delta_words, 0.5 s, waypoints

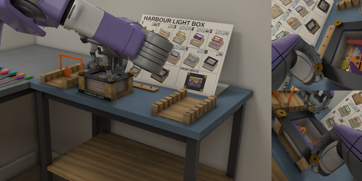R -79 412 1290, 1 100 0, 18 0 98, 17, tips 15 30 124, 24 62 125, 6 61 124, -10 40 61. L -130 412 1472, 0 100 0, -98 0 -19, 17, tips 14 -31 124, 23 -64 125, 6 -62 125, -10 -40 61. Base. Camera 503, 1 34 94, 100 -2 0

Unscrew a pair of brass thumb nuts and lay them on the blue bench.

R left 1 away 1 ccw 49 close 15t501510497i499495499m500497499r500501496 L right 2 up 1 ccw 49 close 15t503491498i499505499m500505499r500499496
